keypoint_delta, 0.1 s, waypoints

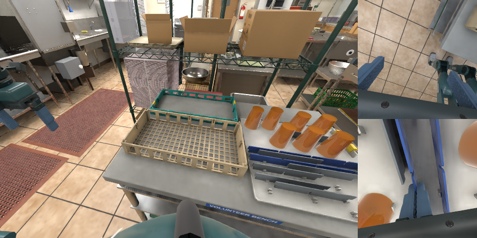R 685 484 254, 0 100 1, 21 -1 98, 2. L -413 262 283, 0 100 0, 100 0 -5, 110. Base. Head 3 40. Camera 519, 0 65 76, 100 0 0

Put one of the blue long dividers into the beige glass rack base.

R499466501502500505500500496 L500500500 B500500500
